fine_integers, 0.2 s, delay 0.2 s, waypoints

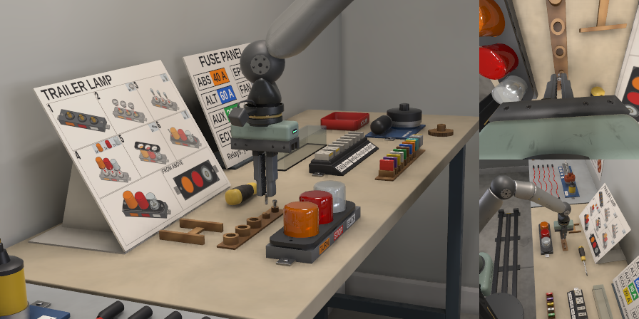R 210 -533 61, 0 0 -100, 1 -100 0, 8. Camera 1404 18 425, -87 -44 -23, -44 90 -4
21027,-53315,6057,-31387,-144,-50,805

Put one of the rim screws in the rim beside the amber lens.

27506,-48719,10881,-31420,-93,34,0
